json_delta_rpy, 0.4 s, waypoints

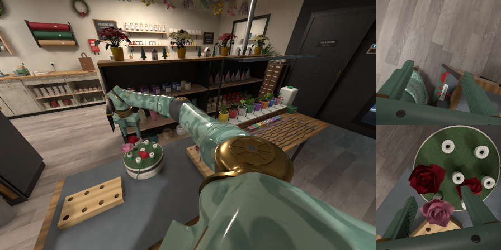R 568 -443 223, 2 -5 -100, -96 -27 0, 65. L 364 256 332, 18 30 -94, 85 -52 0, 71. Base. Head -66 32. Camera 81 -81 618, 35 -77 -54, -91 -41 0

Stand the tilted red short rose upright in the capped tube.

{"right": {"position": {"x": -70.6, "y": 28.7, "z": -10.3}, "rotation": {"roll": 2.4, "pitch": 1.2, "yaw": 3.7}, "grip": 0.62}, "left": {"position": {"x": -0.5, "y": -0.8, "z": 0.5}, "rotation": {"roll": 0.0, "pitch": 0.0, "yaw": -0.1}}, "head": {"pan": 0.1, "tilt": 0.0}}
